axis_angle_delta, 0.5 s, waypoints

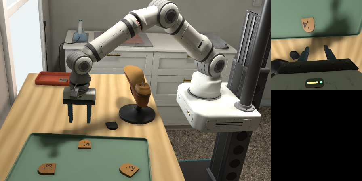R 658 284 65, 1 -1 -100, 100 -10 1, 53. Base. Camera 637 1257 653, -17 -89 -43, -99 15 7

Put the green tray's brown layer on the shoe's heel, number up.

position: -1.5 7.9 -2.9; rotation: 0.93 -0.23 0.28 0.2
base: 0.0 0.0 0.0
